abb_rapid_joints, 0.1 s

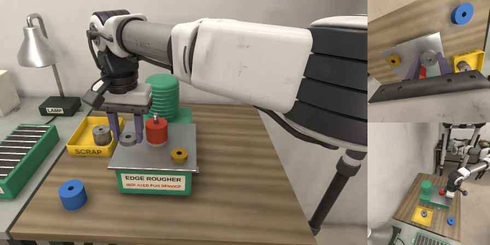R joints -47 103 93 98 77 85 -135, 761 -24 159, 0 0 -100, 100 -10 0, 41. Torso joints 646. Base. Camera 636 405 480, 0 -84 -55, -100 -1 2
MoveAbsJ [-46.8,103.3,93.4,98.3,77.3,84.8,-135.0], vmax, fine, tool0;
g_MoveTo 41.0;
Set_torso [646.4];
Set_base [0.0,0.0,0.0];

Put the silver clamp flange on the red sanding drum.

MoveAbsJ [-46.8,106.2,88.9,101.3,73.8,88.0,-138.8], vmax, fine, tool0;
g_MoveTo 31.0;
Set_torso [647.3];
Set_base [-0.1,0.1,0.0];
